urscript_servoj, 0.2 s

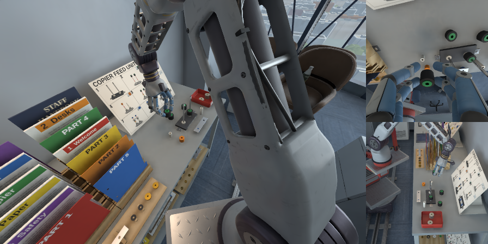R joints -24 36 95 -6 66 75, 784 188 147, -22 -20 -95, 66 -75 0, 24, tips 18 -20 146, 18 20 147, -18 22 148, -18 -22 147. Torso joints 363. Head -9 47. Camera 307 177 574, 67 -11 -73, -16 -99 0
servoj([-0.4121, 0.6285, 1.6574, -0.0984, 1.1469, 1.3107])
rq_move(206)
set_thumb([0.018, -0.020, 0.146])
set_index([0.018, 0.020, 0.147])
set_middle([-0.018, 0.022, 0.148])
set_ring([-0.018, -0.022, 0.147])
set_torso([0.363])
set_head([-0.1615, 0.8246])

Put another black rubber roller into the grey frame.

servoj([-0.3660, 0.5813, 1.6618, -0.1940, 1.1608, 1.0597])
rq_move(205)
set_thumb([0.018, -0.020, 0.147])
set_middle([-0.018, 0.015, 0.146])
set_ring([-0.018, -0.016, 0.146])
set_head([-0.1644, 0.8244])
